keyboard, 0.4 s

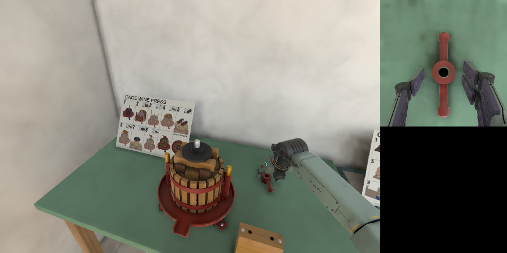R 336 574 559, 5 90 44, 99 0 -12, 65. Base. Camera 616, 0 51 86, 100 0 0

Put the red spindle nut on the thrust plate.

> f12 w4 x6
